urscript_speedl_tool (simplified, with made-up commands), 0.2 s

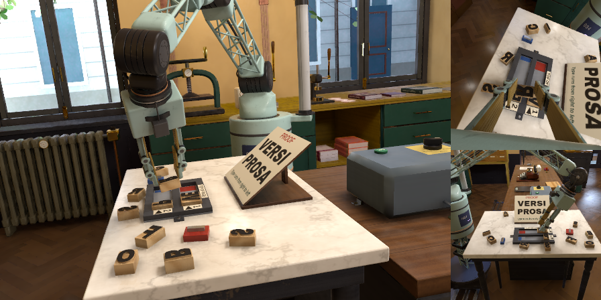R -173 256 908, -5 86 51, 94 -13 30, 50. Base. Camera 356, -2 23 97, 100 8 0

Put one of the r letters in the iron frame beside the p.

speedl(in_tool([0.033, -0.063, 0.055, -0.24, -0.07, 0.41]), a=5)
rq_move(190)
set_base([0.000, 0.000, 0.00])
